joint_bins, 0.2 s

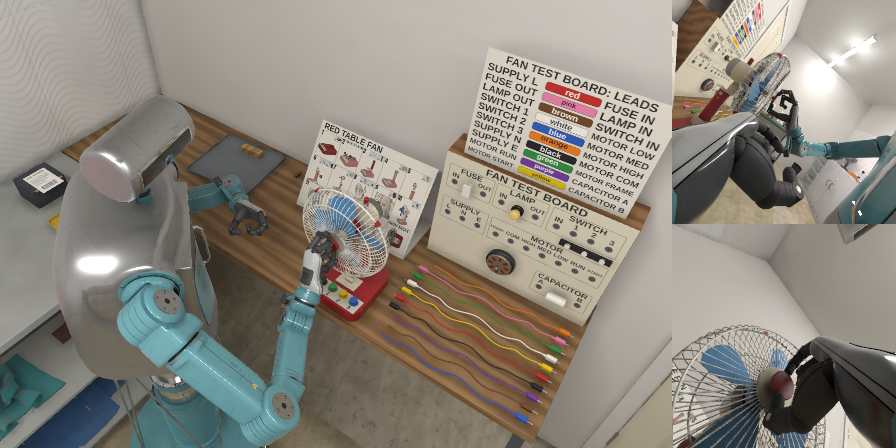R joints 51 36 -87 106 -105 -53 129, 467 11 267, 80 61 -1, -15 21 97, 20, tips 17 23 106, 18 70 108, 6 45 63. L joints -21 20 15 121 116 -78 -3, 249 150 195, -39 -92 -6, -90 40 -18, 15, tips 17 -26 106, 18 -68 108, 7 -43 74. Torso joints 347. Base. Camera 236 -894 1281, 18 68 -71, 97 -23 2

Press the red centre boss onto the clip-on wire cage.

128 126 128 126 128 128 129 12 128 128 128 128 128 128 128 128 128 128 128 128 128 128 128 128 39 128 128 128 128 128 128 128 128 128 128 128 128 128
